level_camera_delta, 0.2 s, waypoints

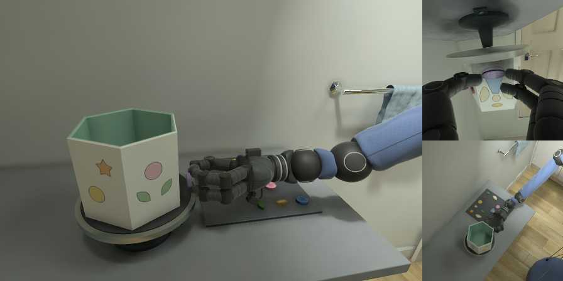R -36 283 435, -98 0 -21, 21 -18 -96, 37, tips 0 -31 159, 15 32 161, -15 26 158. Camera 408, 1 42 91, 100 -2 0

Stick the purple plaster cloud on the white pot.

R486501498499501500485t500503498i500493498m500500500
